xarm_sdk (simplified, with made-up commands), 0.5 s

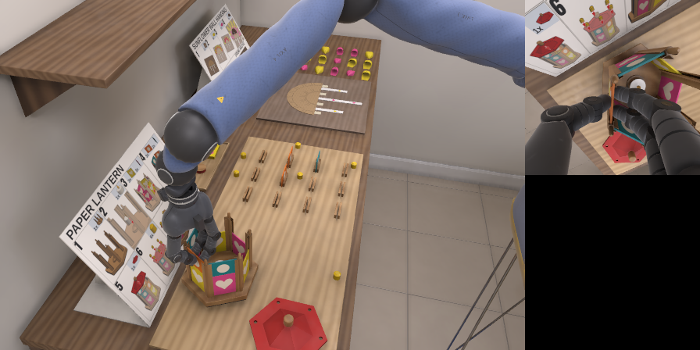R 853 145 946, -3 -5 -100, -53 -85 6, 0, tips 0 -12 176, 15 9 178, -15 9 178. Base. Camera 551 764 1742, 18 -75 -64, -97 -25 1
arm.set_servo_cartesian([853.2, 145.0, 945.6, 176.6, 0.2, -32.0])
arm.set_gripper_position(0)
arm.move_thumb(0.0, -12.0, 176.1)
arm.move_index(15.2, 9.4, 177.6)
arm.move_middle(-15.2, 9.3, 178.0)
base.move(0.0, 0.0, 0.0)

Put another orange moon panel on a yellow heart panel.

arm.set_servo_cartesian([853.3, 145.0, 945.2, 176.6, 0.2, -32.0])
arm.set_gripper_position(59)
arm.move_thumb(0.0, -16.2, 176.1)
arm.move_index(15.2, 16.2, 177.7)
arm.move_middle(-15.2, 16.1, 178.0)
